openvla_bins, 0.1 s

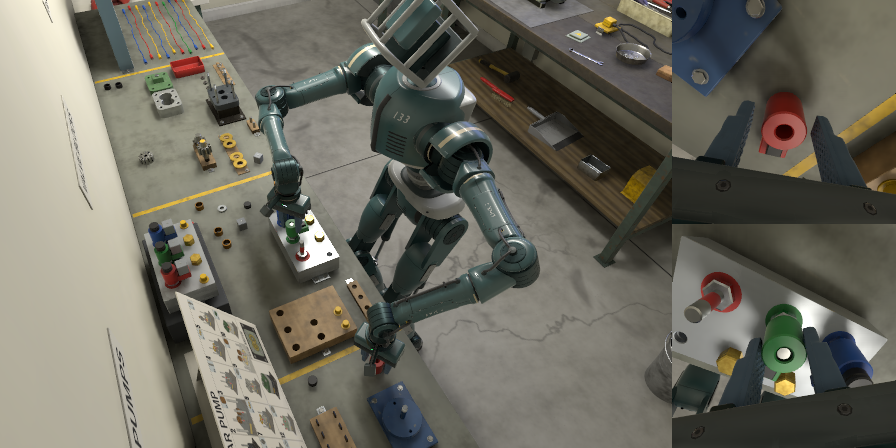R -127 4 1387, 0 66 75, -91 -31 27, 35. L 101 343 1200, 0 65 76, -85 -40 35, 52. Base. Camera 1160, 1 -66 -75

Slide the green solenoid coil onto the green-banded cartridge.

128 130 131 128 128 128 3 128 128 128 128 128 128 121 128 128 128
